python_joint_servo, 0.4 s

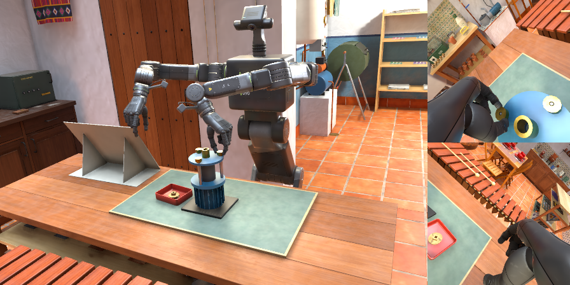R joints 106 62 -101 99 79 -59 33, 534 -310 1115, 0 0 -100, 99 15 0, 40, tips 15 9 125, 15 84 126, 6 43 74, -10 40 66, -22 39 59. L joints 99 -1 -105 62 81 -109 137, 538 46 1070, 0 0 -100, -19 -98 0, 8, tips 15 -31 124, 15 -65 125, 7 -43 69, -10 -40 60, -21 -40 55. Torso joints 376. Base. Camera 1573 611 1519, -82 -47 -33, -47 88 -7
right.servo_j([1.846, 1.084, -1.760, 1.736, 1.370, -1.038, 0.577])
right.gripper.move(0.040)
right.move_thumb(0.015, 0.009, 0.125)
right.move_index(0.015, 0.084, 0.126)
right.move_middle(0.006, 0.043, 0.074)
right.move_ring(-0.010, 0.040, 0.066)
right.move_little(-0.022, 0.039, 0.059)
left.servo_j([1.735, -0.011, -1.826, 1.081, 1.408, -1.910, 2.393])
left.gripper.move(0.008)
left.move_thumb(0.015, -0.031, 0.124)
left.move_index(0.015, -0.065, 0.125)
left.move_middle(0.007, -0.043, 0.069)
left.move_ring(-0.010, -0.040, 0.060)
left.move_little(-0.021, -0.040, 0.055)
torso.move(0.376)
base.move(0.000, 0.000, 0.000)

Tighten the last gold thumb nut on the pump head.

right.servo_j([1.844, 1.082, -1.761, 1.733, 1.370, -1.037, 0.576])
right.gripper.move(0.039)
right.move_thumb(0.015, 0.009, 0.124)
right.move_index(0.015, 0.085, 0.126)
right.move_ring(-0.010, 0.040, 0.065)
right.move_little(-0.021, 0.040, 0.059)
left.servo_j([1.808, 0.265, -1.859, 1.575, 1.160, -1.483, 1.823])
left.gripper.move(0.000)
left.move_thumb(0.016, -0.039, 0.121)
left.move_index(0.017, -0.055, 0.123)
left.move_middle(0.007, -0.043, 0.065)
left.move_ring(-0.010, -0.041, 0.058)
left.move_little(-0.021, -0.041, 0.053)
